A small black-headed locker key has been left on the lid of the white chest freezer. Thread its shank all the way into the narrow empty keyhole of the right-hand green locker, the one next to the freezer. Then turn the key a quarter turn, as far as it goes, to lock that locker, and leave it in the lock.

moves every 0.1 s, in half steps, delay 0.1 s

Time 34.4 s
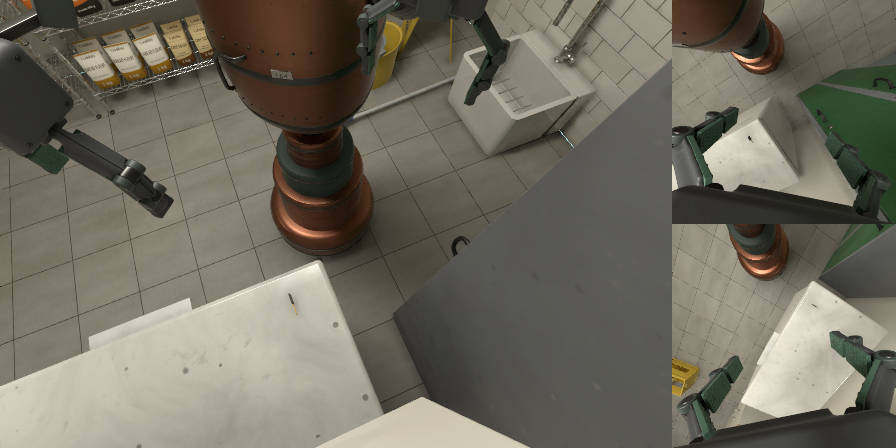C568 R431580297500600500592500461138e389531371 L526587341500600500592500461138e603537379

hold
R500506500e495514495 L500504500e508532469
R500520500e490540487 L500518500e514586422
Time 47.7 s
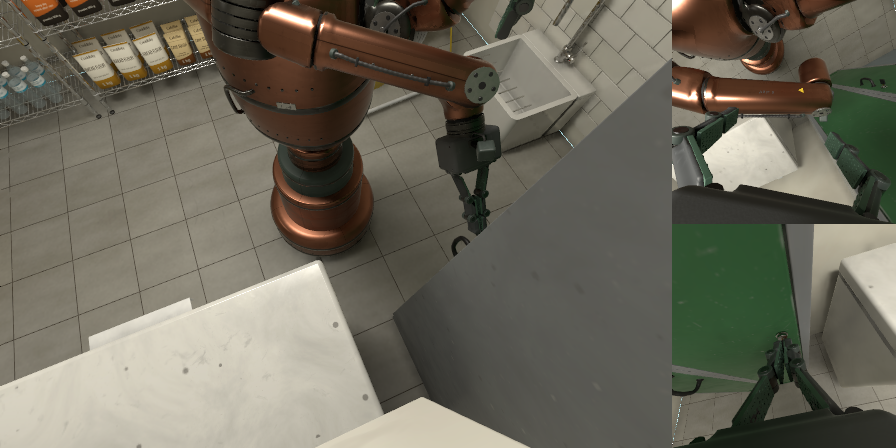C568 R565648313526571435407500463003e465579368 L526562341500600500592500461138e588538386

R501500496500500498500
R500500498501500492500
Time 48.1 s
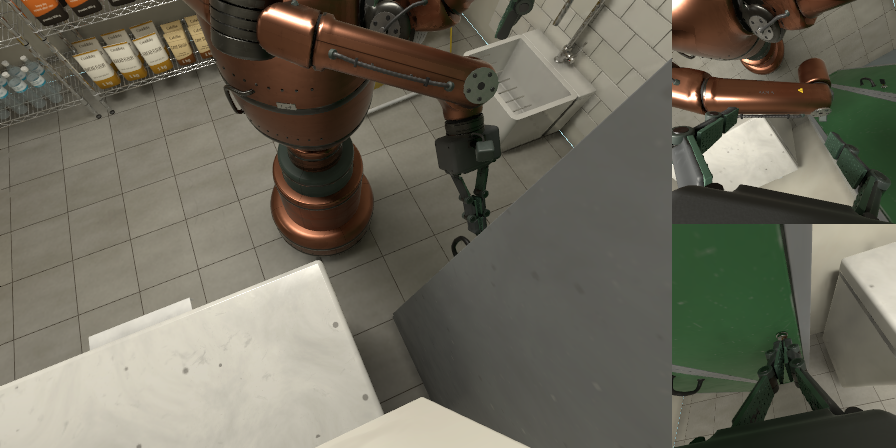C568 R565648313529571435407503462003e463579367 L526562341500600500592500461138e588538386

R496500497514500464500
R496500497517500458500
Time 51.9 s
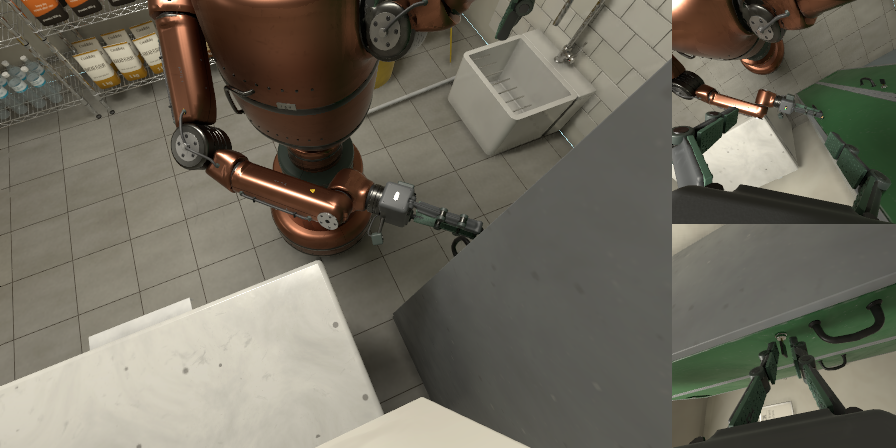C568 R562652312592491461512599505022e418654364 L526562341500600500592500461138e588538386

R498500500
R485500506
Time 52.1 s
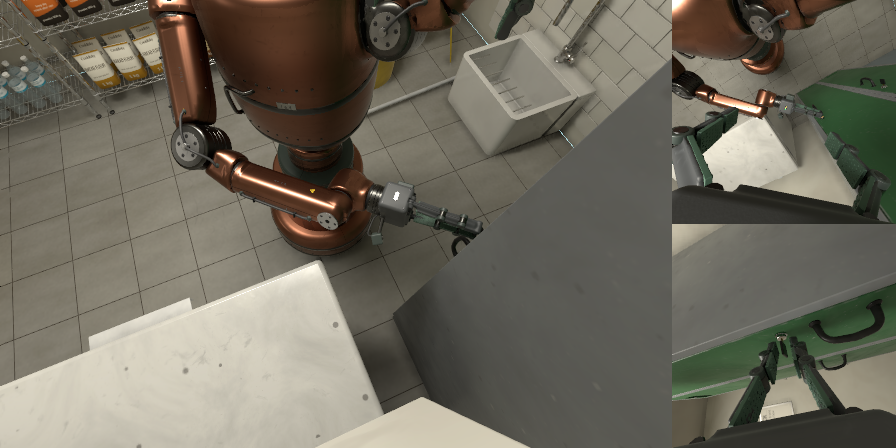C568 R562652311592491461512599505022e418654364 L526562341500600500592500461138e588538386

R465502514500500500515
R439506526
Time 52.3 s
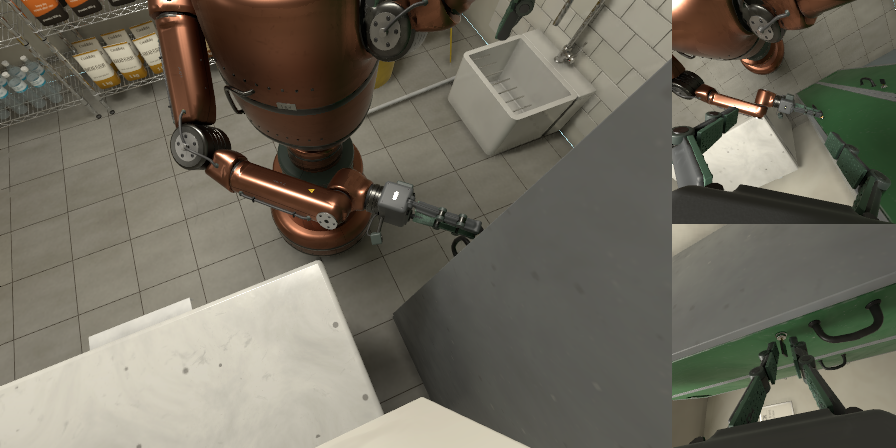C568 R560652312591491461512599505023e416656365 L526562341500600500592500461138e588538386

R420508536500500500529
R406510540
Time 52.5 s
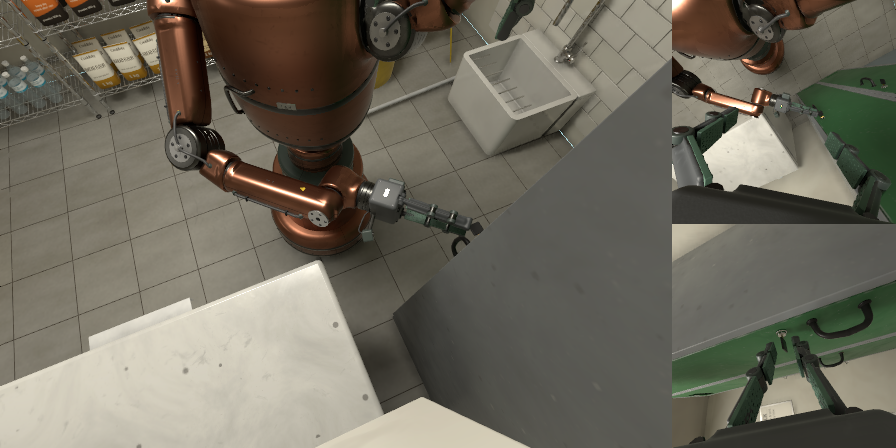C568 R553653315591491460512599505037e409659367 L526562341500600500592500461138e588538386

R406508542500500500531
R420506536
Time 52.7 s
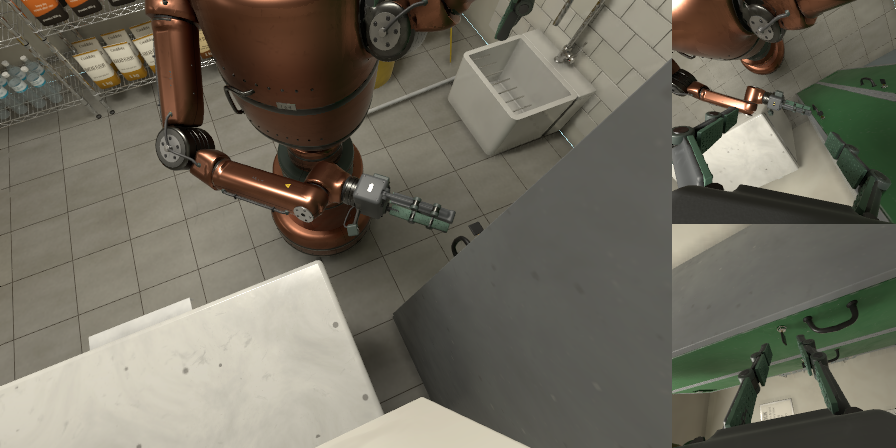C568 R545654319591491460512599505055e401663370 L526562341500600500592500461138e588538386

R439504528
R464504517
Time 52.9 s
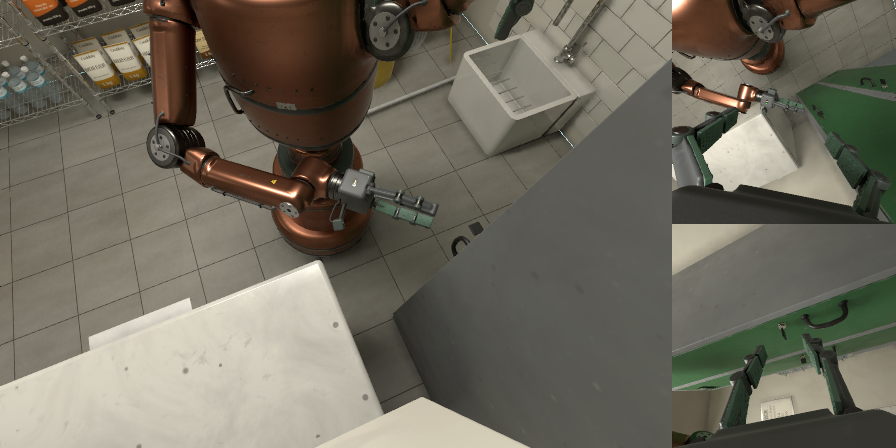C568 R539654321591491460512599505068e395665373 L526562341500600500592500461138e588538386

hold
R496500502
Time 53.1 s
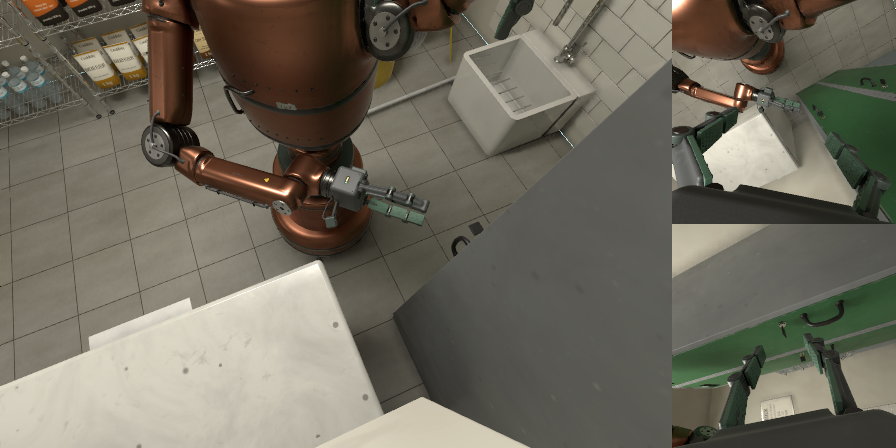C568 R537655322591491460512599505068e393665373 L526562341500600500592500461138e588538386

hold
hold
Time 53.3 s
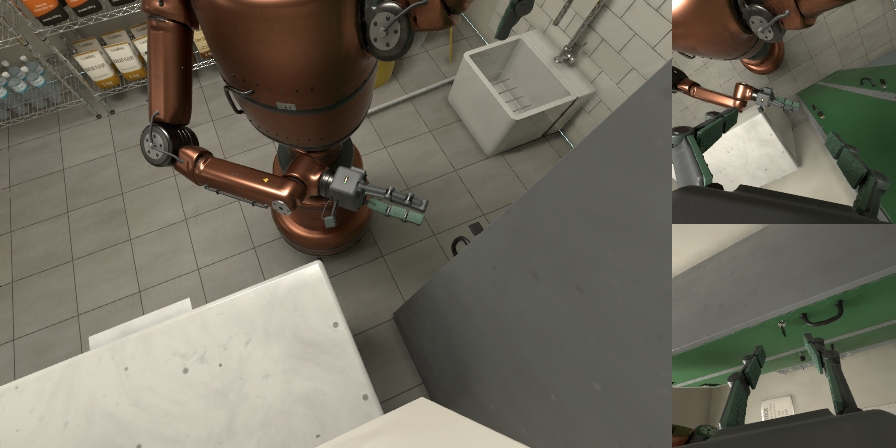C568 R537655322591491460512599505068e393665373 L526562341500600500592500461138e588538386

hold
hold
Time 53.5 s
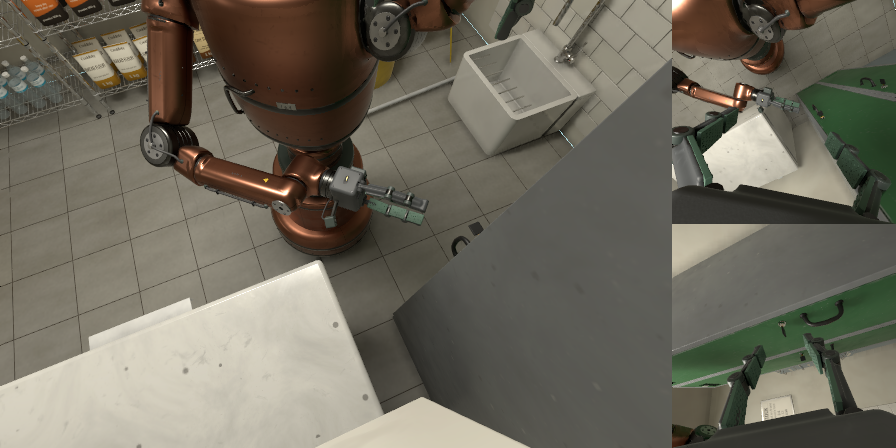C568 R537655322591491460512599505068e393665373 L526562341500600500592500461138e588538386

hold
hold
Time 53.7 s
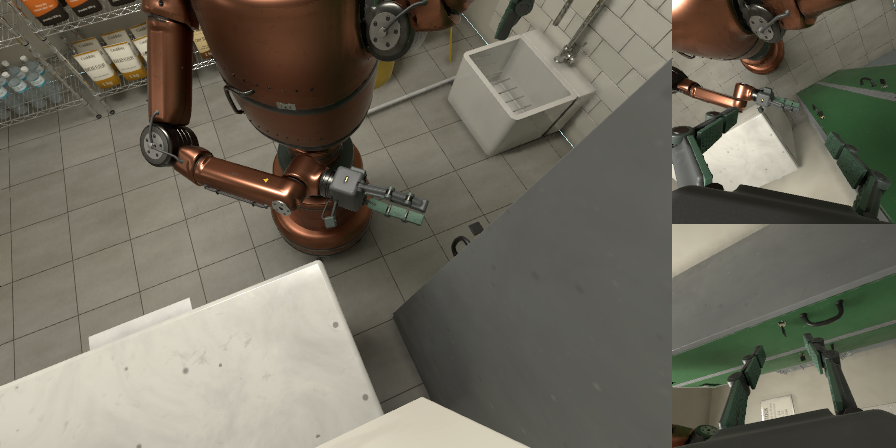C568 R537655322591491460512599505068e393665373 L526562341500600500592500461138e588538386

hold
hold
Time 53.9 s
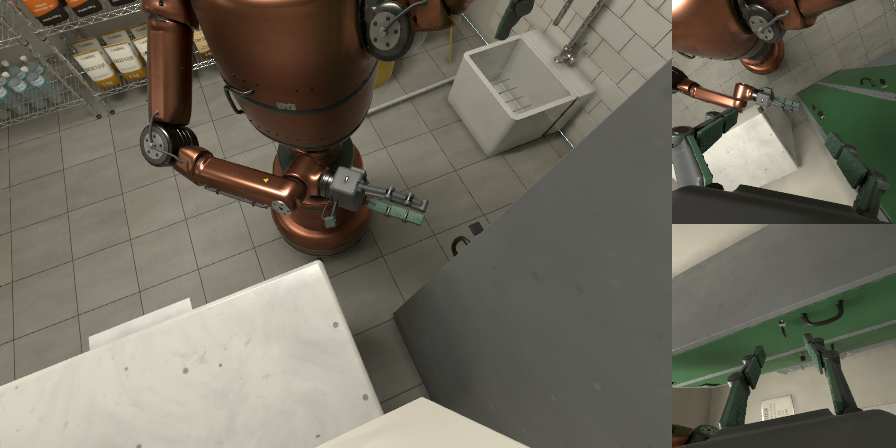C568 R537655322591491460512599505068e393665373 L526562341500600500592500461138e588538386

hold
hold
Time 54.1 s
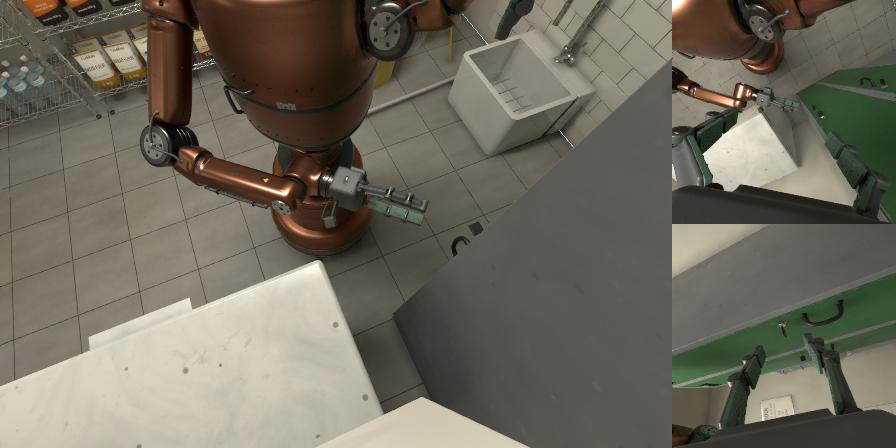C568 R537655322591491460512599505068e393665373 L526562341500600500592500461138e588538386

hold
hold
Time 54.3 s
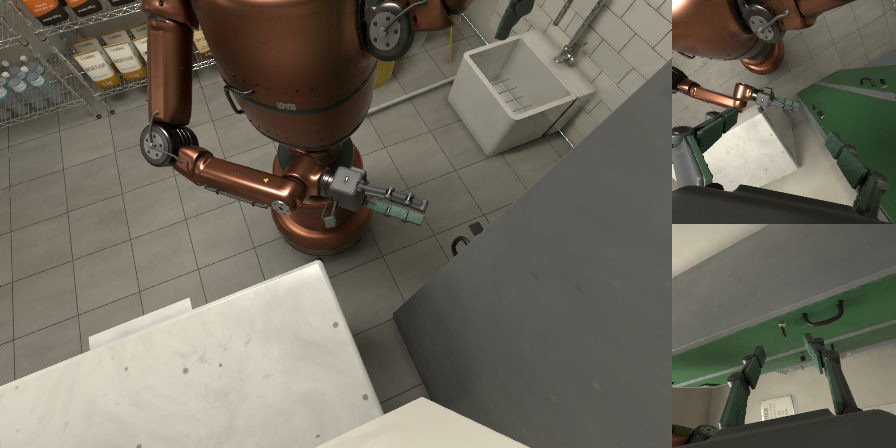C568 R537655322591491460512599505068e393665373 L526562341500600500592500461138e588538386

hold
hold
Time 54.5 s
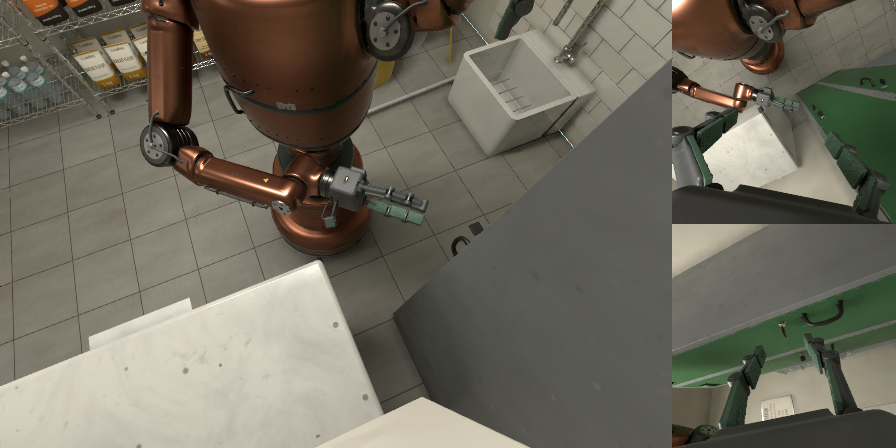C568 R537655322591491460512599505068e393665373 L526562341500600500592500461138e588538386

done
